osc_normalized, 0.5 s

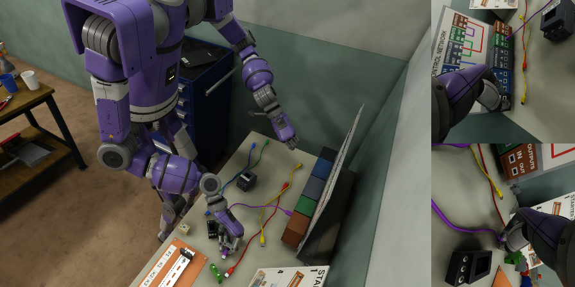R 411 -245 684, 8 -57 -82, 99 14 0, 2, tips 15 35 125, 15 61 125, 6 44 74, -10 40 66. L 438 212 788, 43 38 -82, -66 75 0, 7, tips 15 -31 124, 15 -62 125, 6 -43 74, -10 -40 66. Base. Camera 562 -591 1526, -36 62 -70, 85 52 2

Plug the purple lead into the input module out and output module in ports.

[0.010, 0.020, 0.167, 0.000, -0.001, 0.067, 1.00, 0.006, 0.065, -0.030, 0.013, -0.068, -0.030, 0.001, 0.001, -0.026, 0.000, 0.002, -0.033, 0.000, 0.000, 0.000, 0.000, 0.000, 0.000, 0.85, 0.000, 0.000, 0.000, 0.000, 0.000, 0.000, 0.000, 0.000, 0.000, 0.000, 0.000, 0.000, 0.000, 0.000, 0.000]
